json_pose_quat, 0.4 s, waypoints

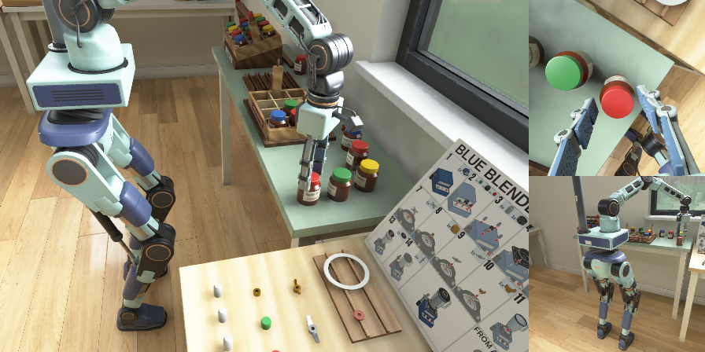R 524 -379 879, 0 0 -100, -66 -75 0, 60. Base. Camera 263 -1040 1395, 18 78 -60, 98 -19 4
{"arm": {"position": [0.524, -0.379, 0.879], "rotation": [0.001, 0.936, -0.351, 0.000], "gripper": 0.060}, "base": [0.000, 0.000, 0.000]}

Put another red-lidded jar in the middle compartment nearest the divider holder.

{"arm": {"rotation": [0.002, 0.936, -0.351, 0.001], "gripper": 0.030}}
